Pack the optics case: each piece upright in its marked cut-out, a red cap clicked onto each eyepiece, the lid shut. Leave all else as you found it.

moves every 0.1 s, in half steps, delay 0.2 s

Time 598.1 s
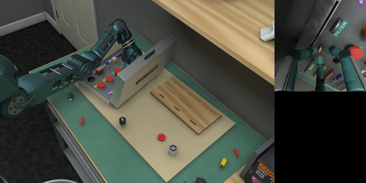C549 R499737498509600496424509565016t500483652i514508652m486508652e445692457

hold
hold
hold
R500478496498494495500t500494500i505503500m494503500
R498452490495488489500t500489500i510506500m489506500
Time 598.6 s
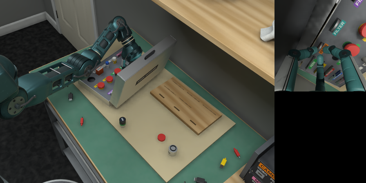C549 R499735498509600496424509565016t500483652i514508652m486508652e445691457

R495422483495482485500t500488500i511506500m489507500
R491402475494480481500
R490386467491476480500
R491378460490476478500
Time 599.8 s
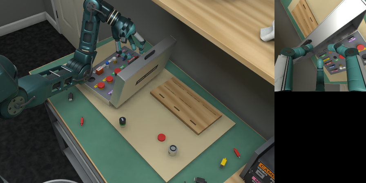C549 R501682467541591494416540536044t500470652i526515652m474515652e448697452

R535544382503496497500
R526560386504496498500
R513574396503494501500
R495588406500490504500
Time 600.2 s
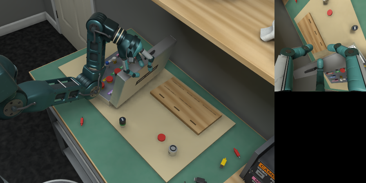C549 R509688443544590497416542534044t500470652i526515652m474515652e456709436

R473598424499486507500
R453604444496482511500
R435604472493480514500
R424600497492480517500
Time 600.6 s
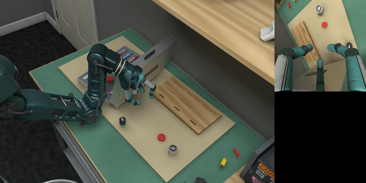C549 R507706425541591501412539527044t500470652i526515652m474515652e449726418

R426590522491480519500
R435576536489482520500
R454560534489488516500
R473548523493492510500
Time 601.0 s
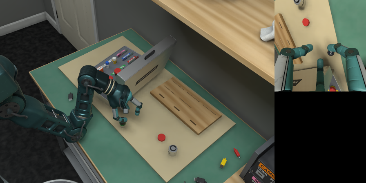C549 R492726425530595501405530512044t500470652i526515652m474515652e434737412

R488528512
hold
hold
hold
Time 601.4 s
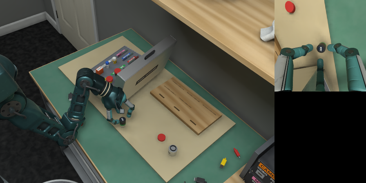C549 R486734429525597498403525506044t500470652i526515652m474515652e428739410

R504504500
R508510499501500502500
R506518499
R502520499
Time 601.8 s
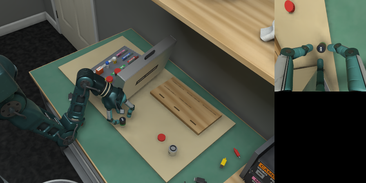C549 R487735429524597498403524506044t500470652i526515652m474515652e428740410

R500522500
R500522500
R500522500
R500522500
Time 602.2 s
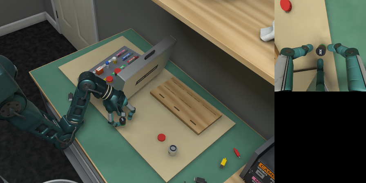C549 R487740429524597499403524506044t500470652i526515652m474515652e426741408

R500516500
R500510500
hold
hold
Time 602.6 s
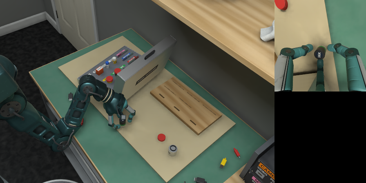C549 R487743429524597499403524506044t500470652i526515652m474515652e423742406

hold
Rt500505500i496498500m504498500
hold
Rt500505500
Rt500505500i496498500m504498500
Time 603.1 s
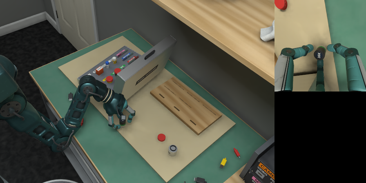C549 R487743429524597499403524506037t500473652i524514652m476514652e423742406

Rt500505500
Rt500505500i496498500m504498500
Rt500505500i496498500m504498500
Rt500501500i496498500m501499500
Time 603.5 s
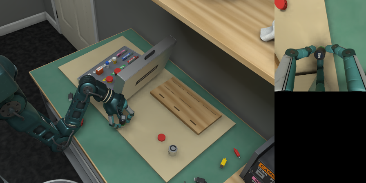C549 R487743429524597499403524506028t500479652i520512652m480512652e423742406

Rt500501500i499500500
Rt500506497i494496497m507496497
Rt500511495i488493494m513492494
Ri489494494m512493494
R496492502499500498500t500508497
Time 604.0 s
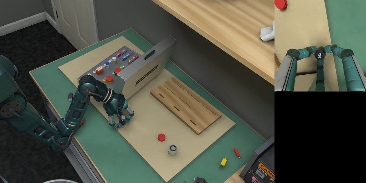C549 R487743429524597499403524506025t500481652i518510652m481511652e423742406

R491476504
R475466513497502493500i490494495
R451466528496504486500
R426468546495504485500
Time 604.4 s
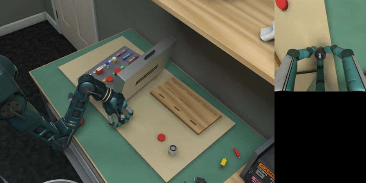C549 R486740430525597498403525506023t500482652i518510652m482511652e423742408

R409466560493504485500
R411462575495498489500t500510496i488493494m513493494
R423460589499488492500t500511495i486492493m514492493
R457462600500478496500t500512494i485492492m516491492
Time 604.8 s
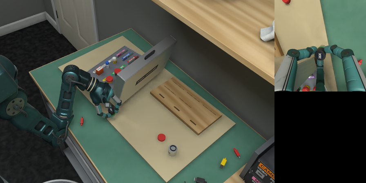C549 R471733439535593494407536507023t500482652i518510652m482511652e416741416

R498464613500472500500
R532470617500468504500
R551474615499466507500t500511495
R561480613500466509500
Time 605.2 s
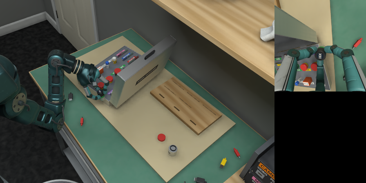C549 R465725461538592499408538493023t500482652i518510652m482511652e416735430

R565482611500466509500
R565488611501464508500
R566496613501462508500
R560510605502462510500
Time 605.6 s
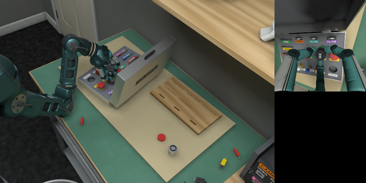C549 R476721484532595505410532470023t500482652i518510652m482511652e427724441

R548530593500464511500
R532544571502470510500
R518548545503480507500
R509536520502488504500
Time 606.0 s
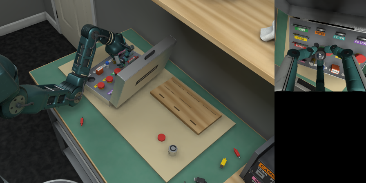C549 R487725505523597511418525448023t500482652i518510652m482511652e434716446

R505520506
hold
R500502500503500501500
hold
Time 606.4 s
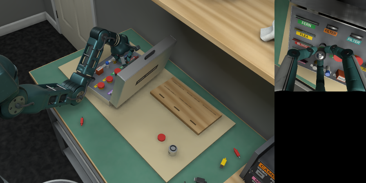C549 R488731509519597513422524442023t500482652i518510652m482511652e435717445

hold
R502506499498500501500
R503510501
R503512501498500501500
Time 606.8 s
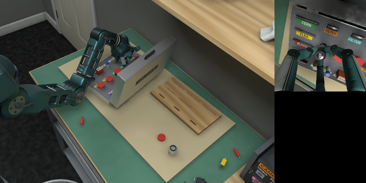C549 R488731509519597514422524443023t500482652i518510652m482511652e435717445

R503512501
R500514500i484492492m516491491
R500516500i484492492
R500516500i484492492
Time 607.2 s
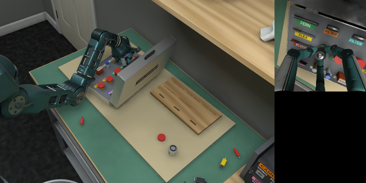C549 R489734509518597513422523442023t500482652i518510652m482511652e435718444

R500520500i484493492
R500516500i484493492m516492492
R500514500i484493492m516492492
R500508500i484493492m516492492
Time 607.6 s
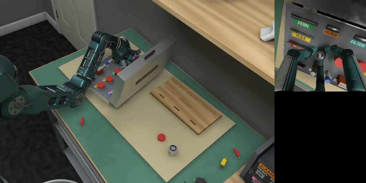C549 R489738509518597513422523442023t500482652i518510652m482510652e434719443

Ri484493492m516492492
Ri484493492m516492492
Ri484493492m516492492
Rt500508496i488494494m513494494
Rt500503499i496498498m504498498
Rt500499500i501500500m499500500
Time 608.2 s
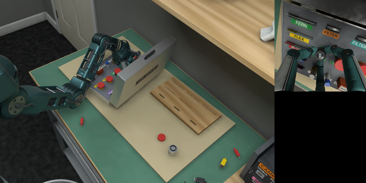C549 R489739509518597513422523442023t500482652i518510652m482511652e434719443

Rt500499500
Rt500498500i501501500m499501500
Rt500498500i502501500m498501500
Rt500493500i505503500m495503500
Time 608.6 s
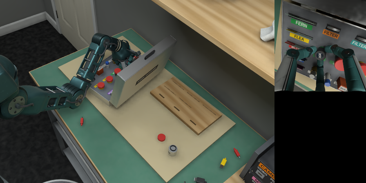C549 R489739509518597513422523442027t500480652i519511652m480512652e434719443

Rt500488500i510506500m490506500
Rt500489500m492505500
Rt500493500
hold
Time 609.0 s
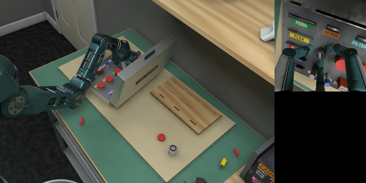C549 R489739509518597513422523442047t500469652i527516652m472516652e434719443

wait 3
R500496500
R500480500
R500460500
R502446495500504500500
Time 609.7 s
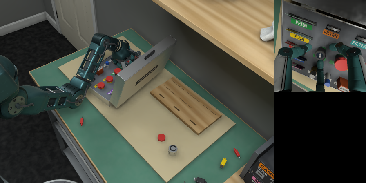C549 R489738509518597513422523442052t500466652i530517652m470517652e434719443

R505440487499510498500
R509426472500520496500
R513412459501528493500
R518398446501534493500
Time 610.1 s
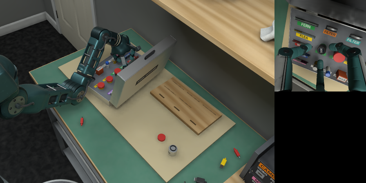C549 R489727508520597512419523446052t500466652i530517652m470517652e436715446

R523390437501536493500
R526390430503536492500
R528392424503536492500
R531400418504536494500
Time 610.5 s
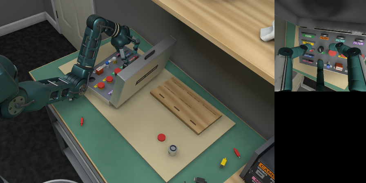C549 R493706496527596509410529467052t500466652i530517652m470517652e440706451

R535406412504536494500
R539426401505538491500
R546448392507538490500
R552482385508536492500
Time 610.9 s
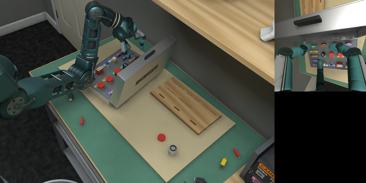C549 R500686479534594505406534491052t500466652i530517652m470517652e448697451

R555508383506532495500
R554534384506530499500
R553548389505528502500
R551560392504526505500
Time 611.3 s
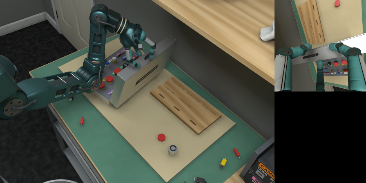C549 R511683455539592501409538516052t500466652i530517652m470517652e458700441

R548568397504524505500
R547574400502524505500
R546578403501526506500
R544582406500528509500
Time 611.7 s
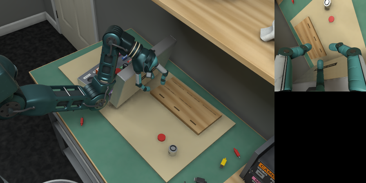C549 R521696433536593498413534534052t500466652i530517652m470517652e462710425

R543586411498526510500
R544588412498526510500
R543590415498528510500
R538588424498528510500
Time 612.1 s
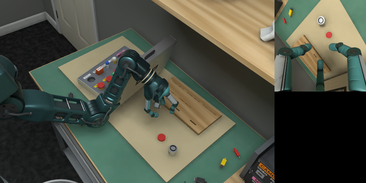C549 R530714414528595491418529550052t500466652i530517652m470517652e462717412

R531582436497526508500
R522568455496518506500
R513554475497512503500
R504530489
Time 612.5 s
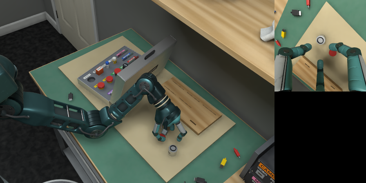C549 R537731399519597485427524564052t500466652i530517652m470517652e462719405

R501510497
hold
hold
hold
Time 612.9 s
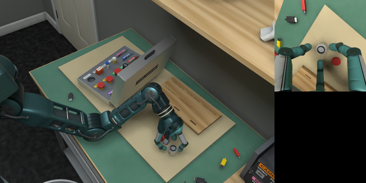C549 R538737397518597484429524567052t500466652i530517652m470517652e461720404

R503504503
R506510504
R504516505
R501520502500502500500
R500522500
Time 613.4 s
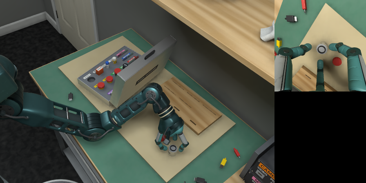C549 R539738397518597484429524567052t500466652i530517652m470517652e461720404

R500522500
R500522500
R500520500
R500514500
